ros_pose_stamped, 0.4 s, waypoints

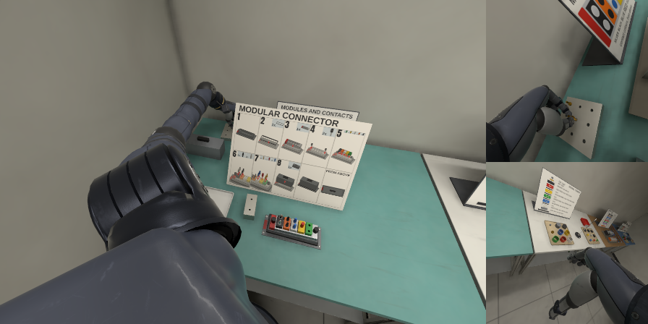R 408 -364 337, 0 0 -100, 100 0 0, 96, tips 15 -12 123, 21 106 124, 4 106 125, -13 107 122, -28 104 102. L 440 724 52, 0 0 -100, -100 -8 0, 0, tips 15 -40 124, 16 -55 125, 7 -44 72, -10 -40 63, -21 -39 57. Base. Head 59 49. Camera 91 67 647, 34 56 -75, 85 -52 0
right_pose: {position: {x: 0.4080, y: -0.3638, z: 0.3370}, orientation: {x: 0.707, y: 0.707, z: 0.000, w: 0.000}}
right_gripper: {position: 0.0960}
right_thumb: {thumb_x: 0.0149, thumb_y: -0.0120, thumb_z: 0.1231}
right_index: {index_x: 0.0211, index_y: 0.1056, index_z: 0.1242}
right_middle: {middle_x: 0.0039, middle_y: 0.1062, middle_z: 0.1253}
right_ring: {ring_x: -0.0125, ring_y: 0.1067, ring_z: 0.1216}
right_little: {little_x: -0.0282, little_y: 0.1044, little_z: 0.1022}
left_pose: {position: {x: 0.4400, y: 0.7240, z: 0.0520}, orientation: {x: 0.735, y: -0.678, z: 0.000, w: 0.000}}
left_gripper: {position: 0.0000}
left_thumb: {thumb_x: 0.0149, thumb_y: -0.0398, thumb_z: 0.1239}
left_index: {index_x: 0.0162, index_y: -0.0548, index_z: 0.1252}
left_middle: {middle_x: 0.0066, middle_y: -0.0440, middle_z: 0.0717}
left_ring: {ring_x: -0.0097, ring_y: -0.0402, ring_z: 0.0631}
left_little: {little_x: -0.0209, little_y: -0.0391, little_z: 0.0569}
base: {forward: 0.0000, left: 0.0000, turn_left: 0.000}
head: {pan: 1.025, tilt: 0.852}

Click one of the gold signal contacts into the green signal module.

right_pose: {position: {x: 0.4082, y: -0.3641, z: 0.3368}, orientation: {x: 0.707, y: 0.707, z: 0.001, w: 0.000}}
left_pose: {position: {x: 0.4392, y: 0.7245, z: 0.0583}, orientation: {x: 0.734, y: -0.679, z: 0.000, w: -0.001}}
left_thumb: {thumb_x: 0.0161, thumb_y: -0.0512, thumb_z: 0.1200}
left_index: {index_x: 0.0181, index_y: -0.0440, index_z: 0.1210}
left_middle: {middle_x: 0.0066, middle_y: -0.0441, middle_z: 0.0672}
left_ring: {ring_x: -0.0097, ring_y: -0.0402, ring_z: 0.0587}
left_little: {little_x: -0.0206, little_y: -0.0391, little_z: 0.0538}
base: {forward: 0.0002, left: 0.0002, turn_left: 0.000}
head: {pan: 1.015, tilt: 0.852}
